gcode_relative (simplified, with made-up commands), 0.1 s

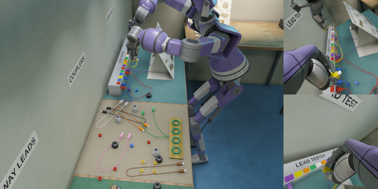R 530 -149 273, 0 -1 -100, 43 -90 1, 8, tips 15 35 124, 24 58 125, 6 58 125, -10 43 56. L 531 152 274, 0 -1 -100, -17 98 -1, 8, tips 15 -34 124, 24 -58 125, 6 -57 125, -10 -43 56. Base. Camera 571 1410 966, -5 -79 -60, -100 7 -1

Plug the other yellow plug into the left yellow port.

T1 G91 G1 X0.0 Y0.0 Z0.0 A0.0 B0.0 C0.0 S0.0
T2 G91 G1 X0.0 Y0.0 Z0.0 A0.0 B0.0 C0.0 S0.0
